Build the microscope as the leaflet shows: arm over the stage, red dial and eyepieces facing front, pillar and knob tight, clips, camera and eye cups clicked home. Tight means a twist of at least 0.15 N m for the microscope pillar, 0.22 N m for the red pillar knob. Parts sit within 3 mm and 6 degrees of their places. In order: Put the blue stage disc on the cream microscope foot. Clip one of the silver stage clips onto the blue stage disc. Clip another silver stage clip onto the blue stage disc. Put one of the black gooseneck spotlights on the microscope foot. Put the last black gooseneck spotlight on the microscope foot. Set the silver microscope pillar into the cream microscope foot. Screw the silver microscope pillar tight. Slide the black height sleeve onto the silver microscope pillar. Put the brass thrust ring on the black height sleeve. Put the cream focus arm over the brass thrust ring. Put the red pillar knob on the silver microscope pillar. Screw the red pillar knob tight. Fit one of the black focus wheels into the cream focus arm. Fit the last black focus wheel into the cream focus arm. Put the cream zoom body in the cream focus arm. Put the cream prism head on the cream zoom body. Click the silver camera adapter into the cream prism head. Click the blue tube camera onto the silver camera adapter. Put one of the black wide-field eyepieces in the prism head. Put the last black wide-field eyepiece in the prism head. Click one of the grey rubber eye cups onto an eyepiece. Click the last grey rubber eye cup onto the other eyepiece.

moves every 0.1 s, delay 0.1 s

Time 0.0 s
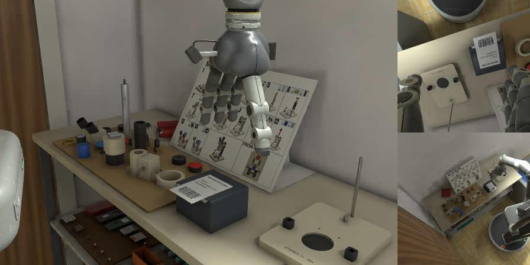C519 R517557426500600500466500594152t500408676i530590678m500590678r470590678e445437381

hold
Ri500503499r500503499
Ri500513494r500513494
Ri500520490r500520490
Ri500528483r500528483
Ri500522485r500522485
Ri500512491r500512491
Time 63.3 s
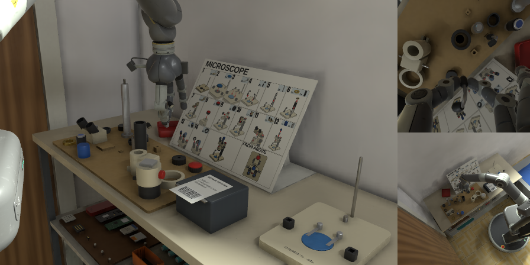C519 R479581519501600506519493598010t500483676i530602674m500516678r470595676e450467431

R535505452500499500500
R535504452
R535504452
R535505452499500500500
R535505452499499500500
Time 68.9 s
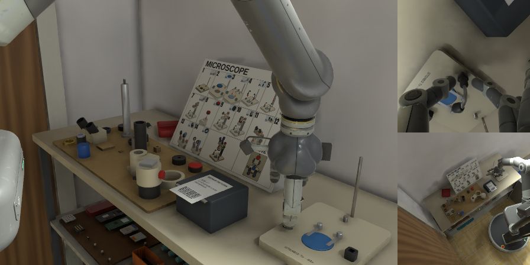C519 R545602427502600508519492598029t500473676i530617664m500525678r470615665e483464384

R499470500i500505496
R498455501500499500500i500504496r500505496
R496448506500497500500i500503497r500505496
R485459521499491500500i500503497
R473476537498484500500i500505496r500503497
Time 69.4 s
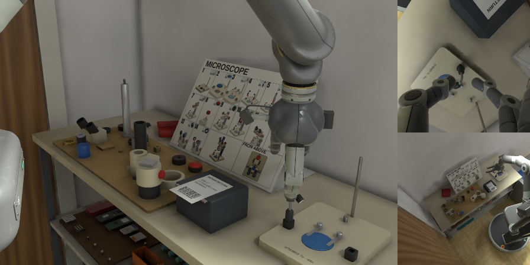C519 R544584428503600509516491598030t500473676i530621660m500525678r470622660e475455381

R467492546498480500500
R466499548498478500500i500503497
R464502548499478500500
R464502549499478500500
R464502548499478500500
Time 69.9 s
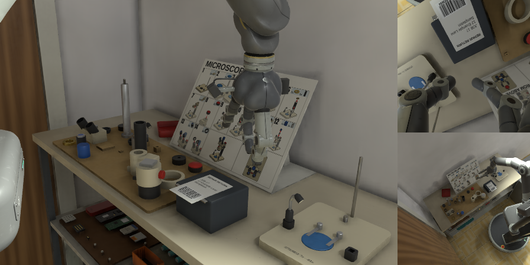C519 R527578452501600506480494598030t500473676i530625657m500525678r470624657e469452390

R465502548499479500500
R464502549499479500500
R465501549500478500500
R465501548500478500500
R465501547500479500500
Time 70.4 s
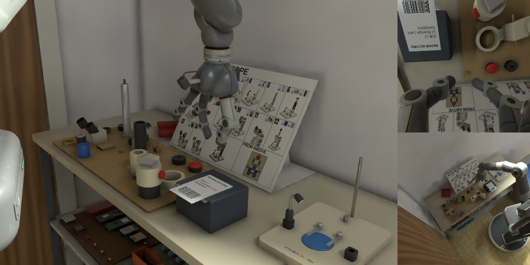C519 R507579479499600504441496581030t500473676i530625657m500525678r470625657e468457403

R464502548500478500500
R464502548500478500500
R465502548500479501500
R465502548500478501500
R465502549500478500500
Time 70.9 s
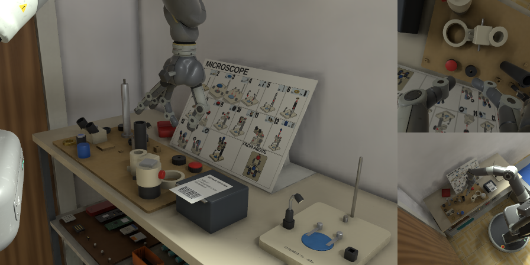C519 R487580505497600502413496549030t500473676i530625657m500525678r470625657e465466419

R464502548501479500500
R465502548501479501500
R466502547501479501500
R468504543501481501500
R473507536501483500500
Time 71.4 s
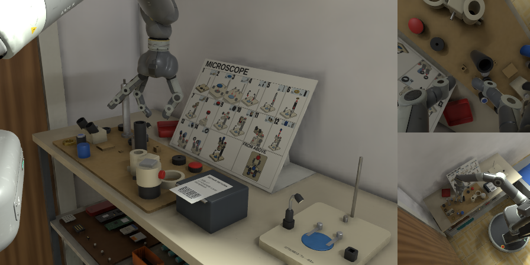C519 R468581532495600500401495510030t500473676i530625657m500525678r470625657e457483439

R482512525501488500500
R490514514501494500500
R496509506
hold
R500499500500500500500
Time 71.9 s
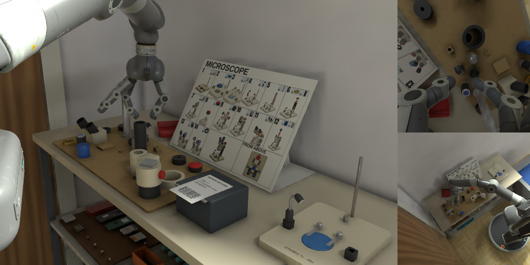C519 R459586544494600499401494490030t500473676i530625657m500525678r470625657e450496449

hold
hold
R501513500501501500500
R502526499
R502532499500501500500
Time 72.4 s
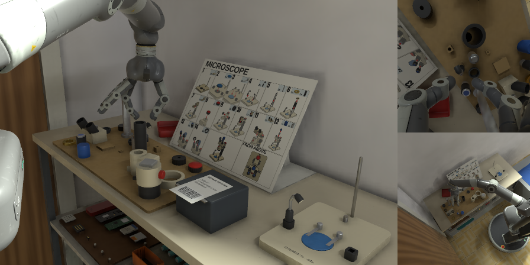C519 R459588545494600500401494491030t500473676i530625657m500525678r470625657e450497449

R501531500
R500525500
R501518500
R501508500
R500502500
